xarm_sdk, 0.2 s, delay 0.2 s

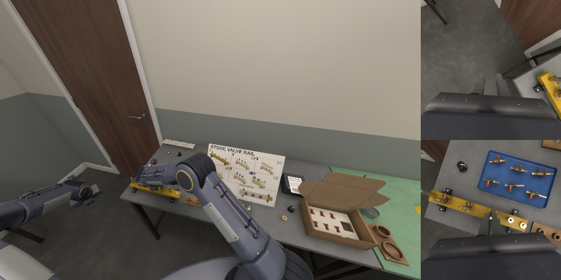R 573 160 105, 42 -3 -91, -8 -100 0, 5. L 570 495 93, 39 21 -90, 50 -87 1, 24. Base. Head -13 39. Camera 58 -16 798, 76 -18 -63, -22 -97 0
right.set_servo_cartesian([573.3, 160.1, 104.8, -179.9, -25.1, -4.7])
right.set_gripper_position(36)
left.set_servo_cartesian([570.2, 495.1, 93.0, 179.5, -26.3, 30.0])
left.set_gripper_position(182)
base.move(0.0, 0.0, 0.0)
head.move(-12.9, 38.6)

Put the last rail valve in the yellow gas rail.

right.set_servo_cartesian([574.0, 160.3, 95.5, -179.9, -25.1, -4.7])
right.set_gripper_position(0)
base.move(-0.2, -0.1, 0.0)
